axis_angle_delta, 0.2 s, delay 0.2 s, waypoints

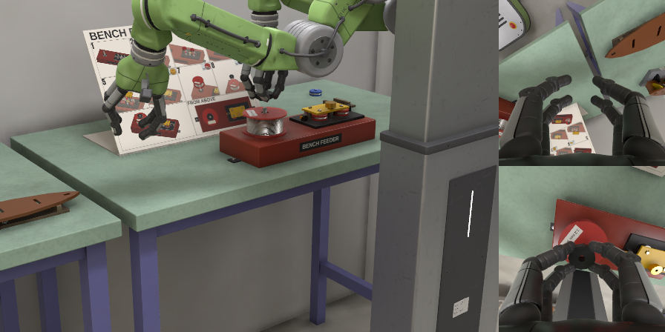R 328 95 142, 0 0 -100, 26 -97 0, 18, tips 19 -16 145, 18 17 145, -18 17 145, -18 -17 145. L 243 480 157, 41 4 -91, 42 88 22, 30, tips 18 23 146, 18 -23 146, -18 -23 147, -18 23 147. Base. Camera -1003 1163 569, 75 -58 -33, -61 -79 0

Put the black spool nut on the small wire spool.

right position: 0.1 -0.2 0.0; rotation: -0.01 -0.07 -1.00 0.3; gripper: 0.2; thumb: -0.2 1.7 -0.8; index: 0.4 -2.7 -1.3; middle: 0.4 -2.4 -1.1; ring: 0.4 2.7 -1.4
left position: 0.0 -0.1 0.0; gripper: 3.0; index: 0.0 0.2 0.0; middle: 0.0 0.1 -0.1; ring: 0.0 0.0 0.0
base: 0.0 0.0 0.0
